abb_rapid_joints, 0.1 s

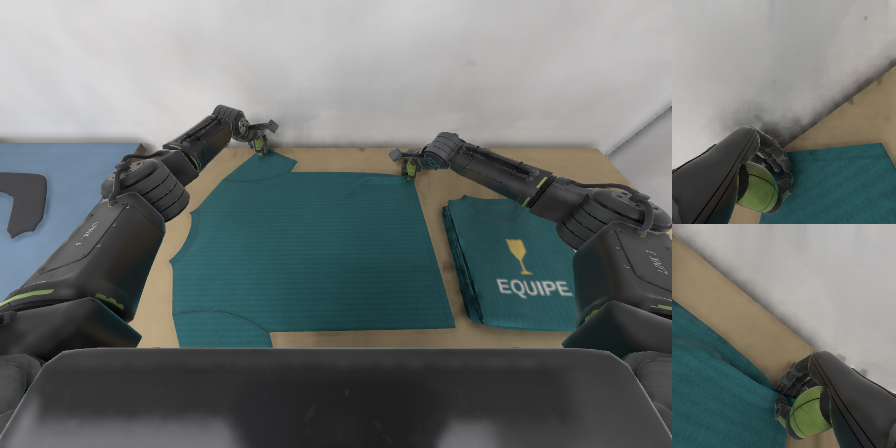R joints 68 42 -82 82 45 -55 52, 614 -231 13, 0 -1 -100, 100 0 0, 7, tips 17 44 118, 21 62 123, 4 68 124, -12 70 122, -27 72 110. L joints 72 20 -76 32 64 -44 16, 726 257 14, 0 1 -100, -100 0 0, 6, tips 17 -45 118, 21 -61 122, 4 -70 124, -12 -69 122, -28 -70 109. Torso joints 395. Base. Head 0 57. Camera 94 -1 550, 54 0 -84, 0 -100 0
T_ROB_R: MoveAbsJ [67.8,41.6,-82.0,81.6,45.5,-54.5,51.7], vmax, fine, tool0;
T_ROB_R: g_MoveTo 6.6;
T_ROB_R: Set_thumb [17.1,43.6,118.1];
T_ROB_R: Set_index [20.9,62.3,123.1];
T_ROB_R: Set_middle [4.3,68.2,123.6];
T_ROB_R: Set_ring [-12.2,70.3,121.6];
T_ROB_R: Set_little [-27.3,72.2,109.7];
T_ROB_L: MoveAbsJ [72.4,19.9,-75.8,32.1,64.2,-43.9,16.1], vmax, fine, tool0;
T_ROB_L: g_MoveTo 5.7;
T_ROB_L: Set_thumb [16.9,-45.1,118.2];
T_ROB_L: Set_index [20.9,-61.4,122.3];
T_ROB_L: Set_middle [4.4,-70.3,124.0];
T_ROB_L: Set_ring [-12.1,-68.7,121.5];
T_ROB_L: Set_little [-27.6,-70.4,109.0];
Set_torso [395.5];
Set_base [0.0,0.0,0.0];
Set_head [0.0,57.4];

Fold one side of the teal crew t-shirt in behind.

T_ROB_R: MoveAbsJ [67.5,42.0,-82.0,82.3,45.0,-54.6,52.2], vmax, fine, tool0;
T_ROB_R: g_MoveTo 10.6;
T_ROB_R: Set_thumb [16.1,37.3,121.7];
T_ROB_R: Set_index [20.9,61.5,122.9];
T_ROB_R: Set_middle [4.3,65.4,124.1];
T_ROB_R: Set_ring [-12.2,63.7,121.6];
T_ROB_R: Set_little [-27.3,66.1,109.7];
T_ROB_L: MoveAbsJ [72.2,20.4,-75.9,33.0,63.9,-44.3,16.8], vmax, fine, tool0;
T_ROB_L: g_MoveTo 8.4;
T_ROB_L: Set_thumb [15.9,-39.3,120.9];
T_ROB_L: Set_index [20.9,-60.9,123.4];
T_ROB_L: Set_middle [4.5,-66.3,123.9];
T_ROB_L: Set_ring [-12.1,-64.2,121.5];
T_ROB_L: Set_little [-27.6,-66.0,109.0];
Set_base [0.1,0.0,0.0];
